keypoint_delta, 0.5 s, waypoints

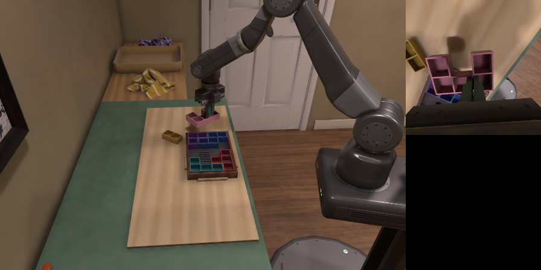R 28 657 1070, 0 100 0, 79 0 61, 2. Base. Camera 746, 0 57 82, 100 0 0

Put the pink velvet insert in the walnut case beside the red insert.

R490500460515500496485500504 B500500500
